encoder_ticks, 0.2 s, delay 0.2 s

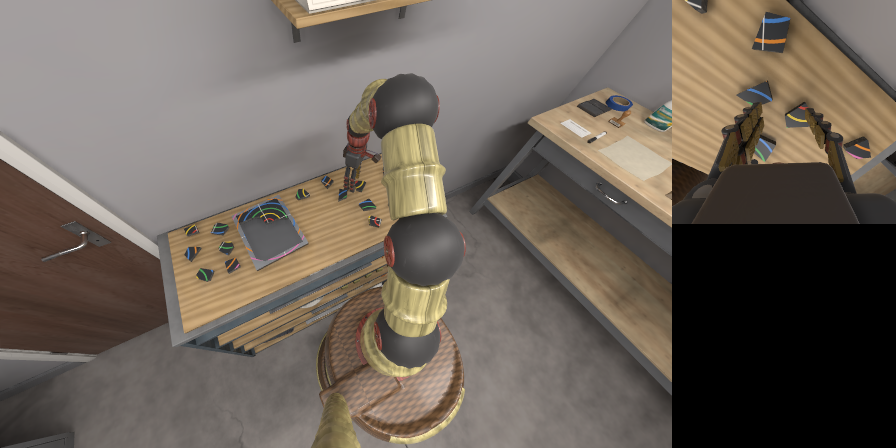R joints 20 25 31 79 1 45 -59, 624 -211 73, 0 1 -100, 62 -78 -1, 69. Torso joints 274. Base. Camera 40 159 870, 46 -23 -86, -44 -90 0
2274,2334,2402,2944,2057,2558,1379,69,274,0,0,2048

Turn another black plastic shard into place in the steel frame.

2311,2364,2398,2917,2051,2557,1280,69,274,0,0,2048
